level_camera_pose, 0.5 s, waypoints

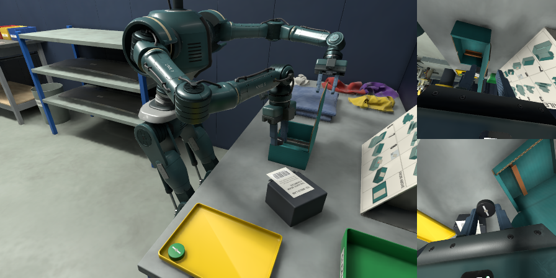R 230 412 700, 9 99 -13, 79 1 61, 38. L 464 330 946, -27 77 -58, 89 -4 -45, 44. Base. Camera 1341, 0 50 86, 100 0 0
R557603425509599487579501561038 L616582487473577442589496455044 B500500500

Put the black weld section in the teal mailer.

R577605455514599491551501586026 L616583487
